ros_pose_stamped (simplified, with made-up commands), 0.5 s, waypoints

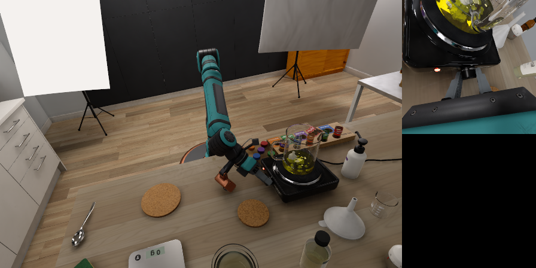R 682 0 949, 51 56 -65, 81 -5 59, 31. Base. Camera 1166 -327 1603, -79 17 -59, 28 95 -12
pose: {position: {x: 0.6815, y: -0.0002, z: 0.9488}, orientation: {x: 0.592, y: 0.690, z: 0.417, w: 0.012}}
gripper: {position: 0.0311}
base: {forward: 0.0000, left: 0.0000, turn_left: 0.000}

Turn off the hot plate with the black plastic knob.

pose: {position: {x: 0.6813, y: -0.0004, z: 0.9487}, orientation: {x: 0.591, y: 0.691, z: 0.417, w: 0.011}}
gripper: {position: 0.0001}
base: {forward: 0.0000, left: 0.0001, turn_left: 0.000}
